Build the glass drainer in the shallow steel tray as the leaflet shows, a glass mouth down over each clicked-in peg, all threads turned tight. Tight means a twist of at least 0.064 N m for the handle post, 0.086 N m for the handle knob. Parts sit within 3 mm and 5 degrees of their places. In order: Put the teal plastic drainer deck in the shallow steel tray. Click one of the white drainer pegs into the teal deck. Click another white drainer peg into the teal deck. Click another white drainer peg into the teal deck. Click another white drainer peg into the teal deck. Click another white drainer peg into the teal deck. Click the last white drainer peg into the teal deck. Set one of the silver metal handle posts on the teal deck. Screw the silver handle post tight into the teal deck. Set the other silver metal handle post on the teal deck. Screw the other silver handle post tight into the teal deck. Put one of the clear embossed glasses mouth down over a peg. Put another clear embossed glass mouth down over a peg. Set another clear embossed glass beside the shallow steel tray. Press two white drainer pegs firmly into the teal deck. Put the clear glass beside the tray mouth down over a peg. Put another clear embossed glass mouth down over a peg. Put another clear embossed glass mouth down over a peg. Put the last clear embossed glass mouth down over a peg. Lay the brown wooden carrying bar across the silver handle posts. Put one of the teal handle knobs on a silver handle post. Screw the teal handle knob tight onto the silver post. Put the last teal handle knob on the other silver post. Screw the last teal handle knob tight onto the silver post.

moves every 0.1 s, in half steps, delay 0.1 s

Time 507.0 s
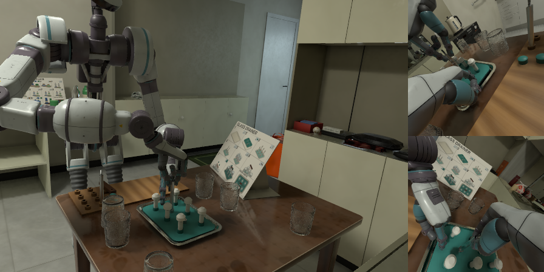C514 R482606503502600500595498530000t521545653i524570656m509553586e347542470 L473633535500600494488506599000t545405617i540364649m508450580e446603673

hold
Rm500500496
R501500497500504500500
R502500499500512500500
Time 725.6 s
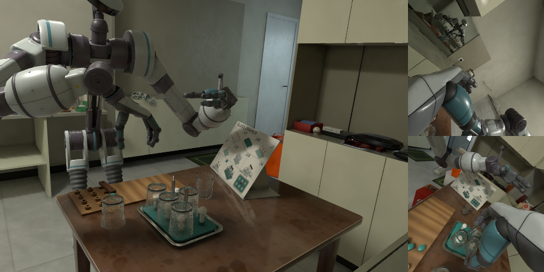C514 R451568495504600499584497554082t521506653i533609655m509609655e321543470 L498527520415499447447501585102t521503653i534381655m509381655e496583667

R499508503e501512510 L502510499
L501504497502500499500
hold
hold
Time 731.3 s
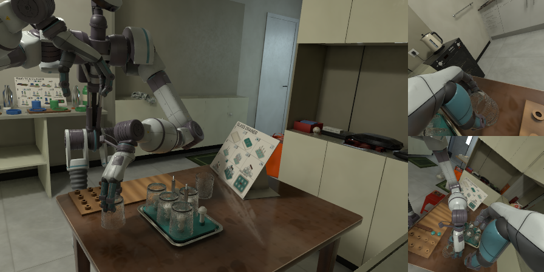C514 R416524475503600500585498553082t521506653i533609655m509609655e296521469 L432615483500600500505500600063t521487653i534402655m509403655e493587606

L515424499
L528412501e533468480
L551412501500500500500e545462488
L568422501e551460499
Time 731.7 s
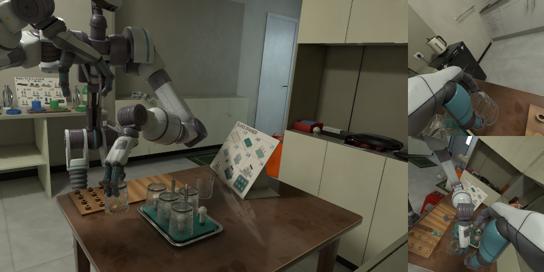C514 R416524475503600500585498553082t521506653i533609655m509609655e296520469 L438598483500600499505501600063t521487653i534403655m509403655e499580603

L579432502
L585434502
L588438503500500500500
L588440503
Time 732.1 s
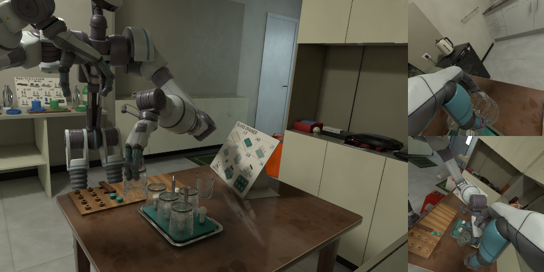C514 R417524475503600500585498553082t521506653i533609655m509609655e296521469 L456585483500600500505500600063t521487653i534403655m509403655e509572605

L590444502
L594450503
L597460504
L599464503
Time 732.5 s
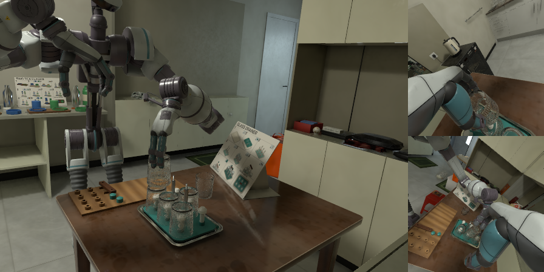C514 R416524475503600500585498553082t521506653i533609655m509609655e296521469 L476574484500600500505500600063t521487653i534403655m509403655e518563609

L601472504
L603480504
L603486504
L599494503
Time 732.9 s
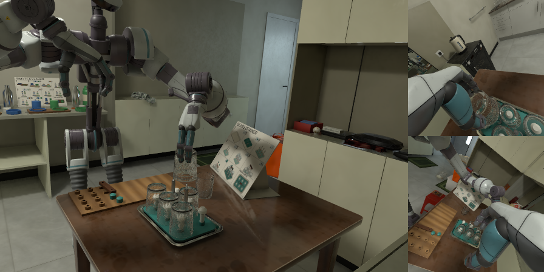C514 R416524475503600500585498553082t521506653i533609655m509609655e296521469 L498570484500600500505500600063t521487653i534403655m509403655e524557615

L580524504
L556550503
L527554503e497510522
L507540502e497508516
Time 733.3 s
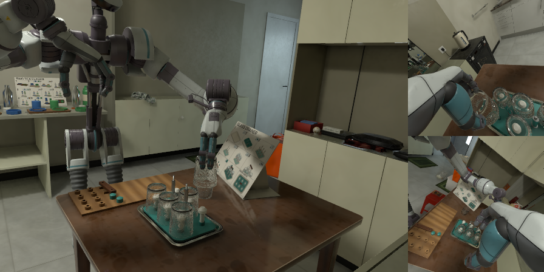C514 R417525475503600500585498553082t521506653i533609655m509609655e296521469 L511578484500600500505500600063t521487653i534403655m509403655e525557619

L500522500t502475497i499513498m499513497
hold
hold
hold
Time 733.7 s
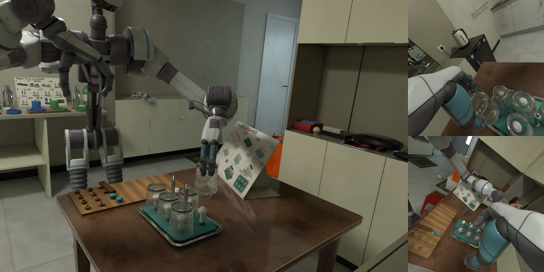C514 R416524475503600500585498553082t521506653i533609655m509609655e296521469 L511581484500600500505500600063t522487653i534403655m509404655e525557620

L499520496
L497540492501500502500
L497556492501500504500
L500560494
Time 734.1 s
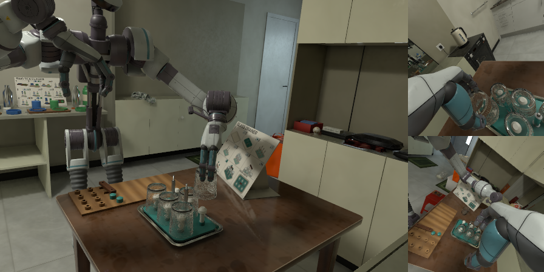C514 R416524475503600500585498553082t521506653i533609655m509609655e296521469 L511588483499600501505499600063t522487653i534403655m509404655e523560620

L499568496
L498570501500500500500
L499566503
L501562502
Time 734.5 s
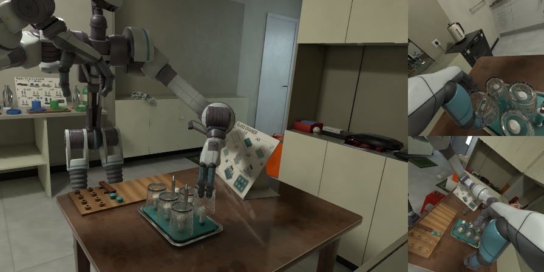C514 R416524475503600500585498553082t521506653i533609655m509609655e296521469 L511603483498600501505499600063t522487653i534403655m509404655e519565622

L500550500
L500536500
L500516500
hold
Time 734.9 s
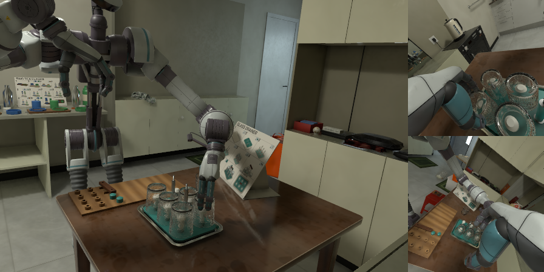C514 R417524475503600500585498553082t521506653i533609655m509609655e296521469 L511611482498600501505499600063t522487653i534403655m509404655e517568622

hold
hold
L498500501
hold
L498500501
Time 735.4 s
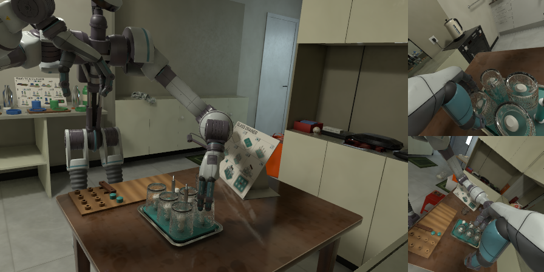C514 R417524475503600500585498553082t521506653i533609655m509609655e296521469 L511612483498600501505499600063t522487653i534403655m509404655e517568622

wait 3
L497500499
L497502499
L497502499
L498504501
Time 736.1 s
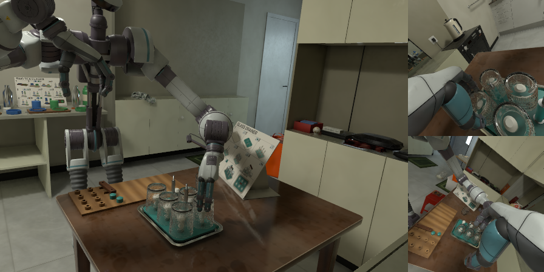C514 R416524475503600500585498553082t521506653i533609655m509609655e296521469 L510612482498600501505499600063t522487653i534403655m509404655e517568622

L500506500
L500508500
L500506500
L501508502
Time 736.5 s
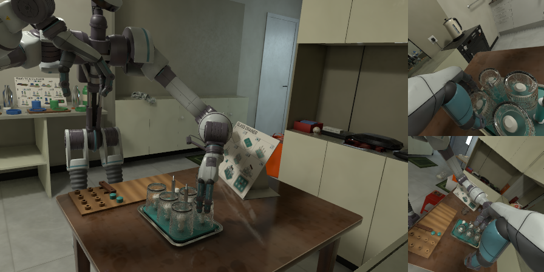C514 R416524475503600500585498553082t521506653i533609655m509609655e296521469 L510613482498600500505500600063t522487653i534403655m509404655e516568622

L501512502
L500498500
hold
hold
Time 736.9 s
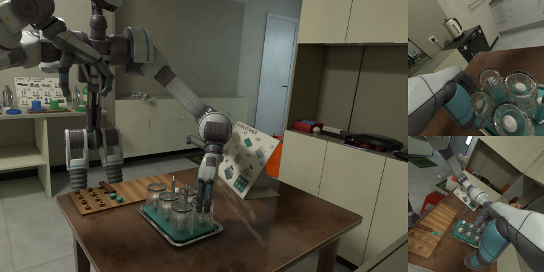C514 R416525475503600500585498553082t521506653i533609655m509609655e296521469 L510613482498600501505500600063t522487653i534403655m509404654e516569622

hold
hold
hold
L500496500
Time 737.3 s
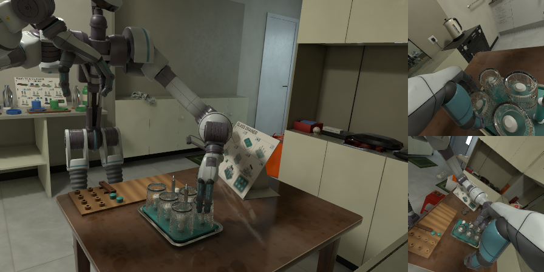C514 R416524475503600500585498553082t521506653i533609655m509609655e296521469 L510613482498600500505500600063t522487653i534403655m509404654e516569622

L500492500
L502490499
hold
L502500499
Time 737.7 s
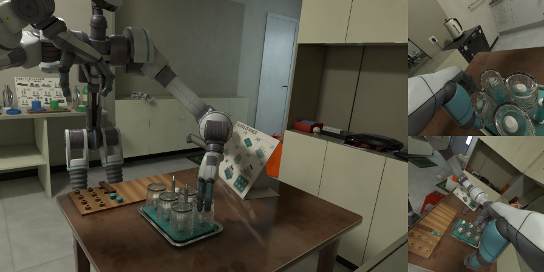C514 R416524475503600500585498553082t521506653i533609655m509609655e296521469 L510612482498600501505500600063t522487653i534403655m509404654e517568622

L500504500
L500506500
L500508500
L500508500
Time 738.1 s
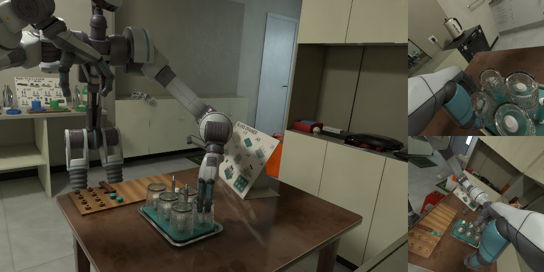C514 R416524475503600500585498553082t521506653i533609655m509609655e296521469 L510613482498600500505500600063t522487653i534403655m509404654e516568622

L500510500
L500498500
hold
hold
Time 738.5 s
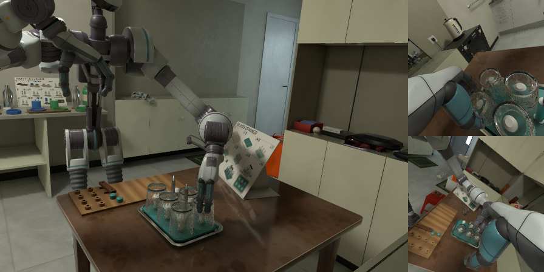C514 R416525475503600500585498553082t521506653i533609655m509609655e296521469 L510613482498600501505500600063t522487653i534403655m509404654e516569622

Lt500475497m500511497
hold
hold
L500500500t501483499i499508499m500508499
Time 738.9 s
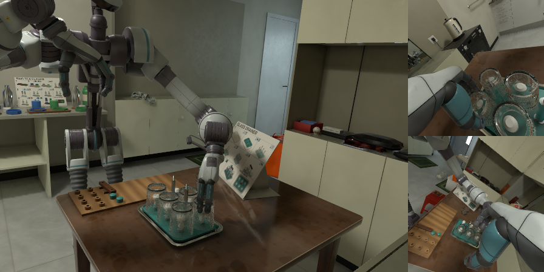C514 R416524475503600500585498553082t521506653i533609655m509609655e296521469 L510613482498600500505500600065t521489653i534402655m509403655e516568622

Lt501496500i500502500m500502500
L500498500t501500500i500499500m500499500
R500500500 Lt500501500
L500498500i500499500m500499500
Lt500501500i500499500m500499500
L500498500t500503500i500496500m500496500
L500494500t500506500i500491500m500491500
L500474500t500506500i500491500m500490500
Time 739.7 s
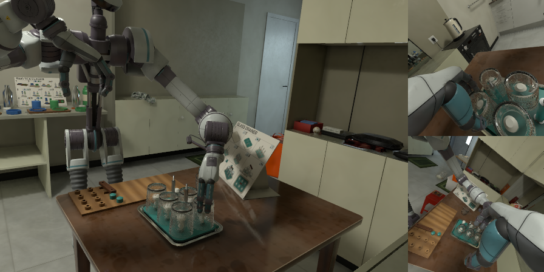C514 R416524475503600500585498553082t521506653i533609655m509609655e296521469 L510613482498600501505500600072t521491653i534399655m509400655e517568622

L499454503t500499500i500497500m500496500
L500434517t500501500i500497500m500497500
L501428538t500503500i500495500m500495500
L503446567500498500500t500508500i500491500m500491500
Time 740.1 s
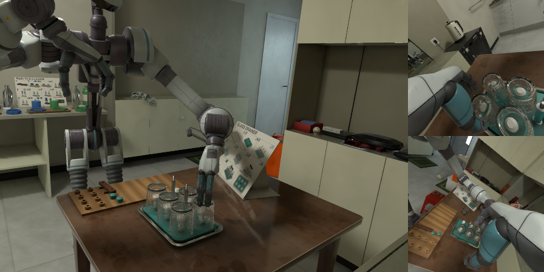C514 R416524475503600500585498553082t521506653i533609655m509609655e296521469 L510602485499600500505500600082t521494654i534392655m509392655e520564625

L502476590501496502500t500510500i499490500m500490500
L504496602501496502500t500506500
L503502603502496499500t500502500
L502504601502496499500
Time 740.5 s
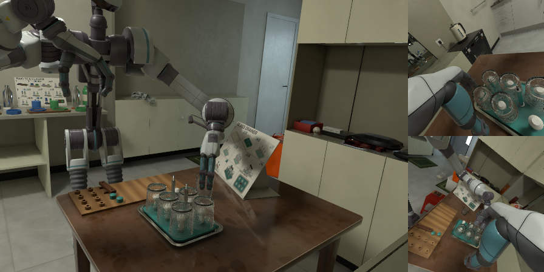C514 R417524475503600500585497553082t521506653i533609655m509609655e296521469 L511597504499600500502500600102t521504654i533381655m509382655e524559646

L502506601
L502504601500498500500
L503504603502496499500
L503504603502496499500
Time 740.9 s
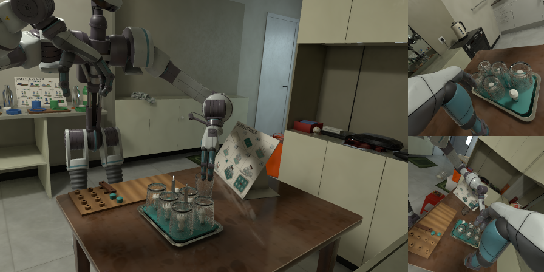C514 R416524475503600500585497553082t521506653i533609655m509609655e296521469 L512598526499600500500500600102t521504654i533381655m509381655e526547669

L503506599500496500500
L503508586
L501512570502498499500e509408556
L500522542e504448530
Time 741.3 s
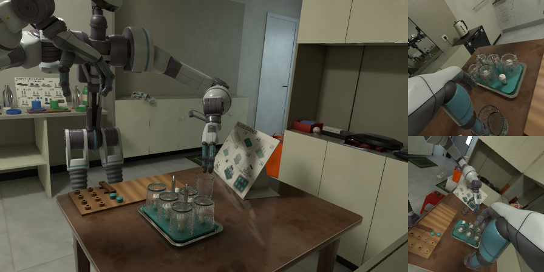C514 R416524475503600500585497553082t521506653i533609655m509609655e296521469 L513600546500600499497501600102t521504654i533381655m509381655e527527686

L500530519
L502524506
hold
hold
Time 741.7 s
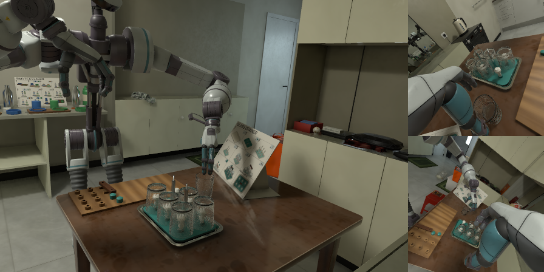C514 R416524475503600500585498553082t521506653i533609655m509609655e296521469 L513605550500600500496500600102t521504654i533381655m509381655e527526688

hold
hold
hold
L501500497
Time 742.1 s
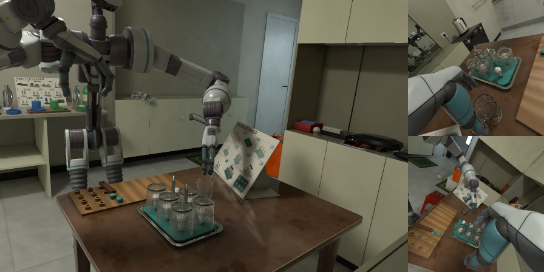C514 R416524475503600500585498553082t521506653i533609655m509609655e296521469 L513604550500600500496500600102t521504654i533381655m509381655e527526688

hold
hold
hold
L496524501
L495548504
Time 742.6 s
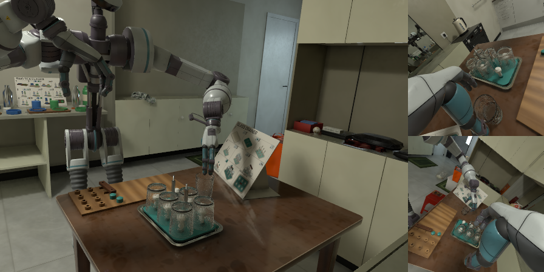C514 R416524475503600500585498553082t521506653i533609655m509609655e296520469 L513605550500600500496500600102t521504654i533381655m509381655e527528687

L495558504498500501500
L499554503
L499548503
L499540503
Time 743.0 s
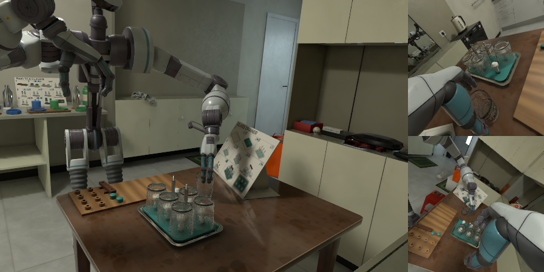C514 R417524475503600500585498553082t521506653i533609655m509609655e296521469 L512617550499600500496500600102t521504654i533381655m509381655e524535687

L500522500
hold
hold
Lm500501500
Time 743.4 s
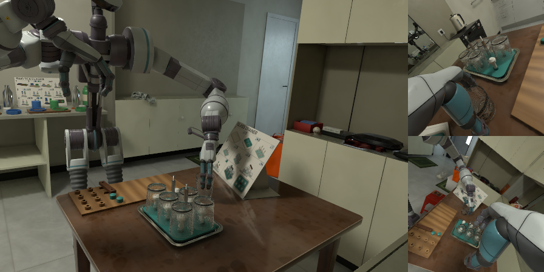C514 R416524475503600500585498553082t521506653i533609655m509609655e296520469 L512621550500600499496501600102t521504654i533381655m509381655e523537687

Lt500496500i500504500m500505500
Lt500493500i500507500m500508500
Lt500490500i500510500m500510500
Lt500490500i500510500m500511500
Lt500490500i500510500m500511500
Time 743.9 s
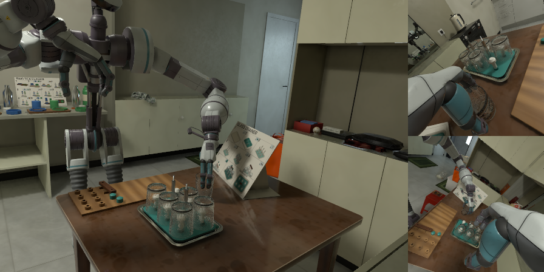C514 R416524475503600500585498553082t521506653i533609655m509609655e296521469 L512621550500600499496501600085t522495654i533389655m509391655e523537687

Lt500491500i501510500m500505500
Lt500501500i500498500m500500499
Lt500493500i500501500m500503499
Lt501483499i499505499m500508498
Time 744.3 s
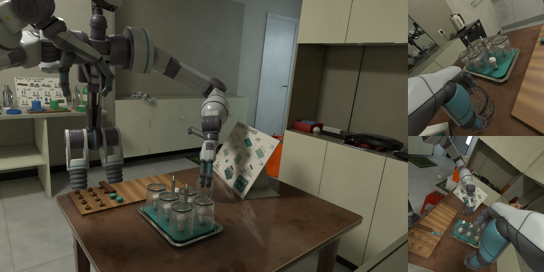C514 R416524475503600500585498553082t521506653i533609655m509609655e296521469 L512621550500600499496500600073t522489654i533395655m509396654e523537687

Lt501478498i499509499m500511498
hold
Lt501477497i499513499m499515498
Lm499516498
hold
Rt500499500i500502500m500501500 L500496500
R504508494508506499500t500495500i500505500m500505500 L499478498
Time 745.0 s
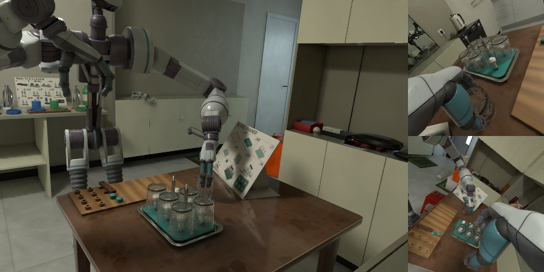C514 R416524475503600500585498553083t521506653i533609655m509609655e296521469 L512621550500600499496501600070t522489653i533398654m508398654e523537687

R509516488518512496500 L496456495t500475498m500513498
R513528483528520494500t500497500 L493448487499498504500
R515536478535526492500 L491446480498496511500
R517544475541528490500 L485440465493494522500
